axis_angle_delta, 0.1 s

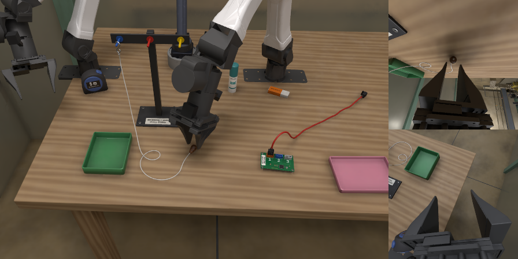R 310 -342 121, 64 29 -71, 51 -85 12, 75. L 383 56 29, 43 -27 -86, 52 85 -1, 28. Camera 938 80 650, -69 -3 -72, -4 100 -1

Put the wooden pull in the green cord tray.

left position: -0.2 0.0 -1.0; rotation: 0.59 0.79 -0.16 1.2
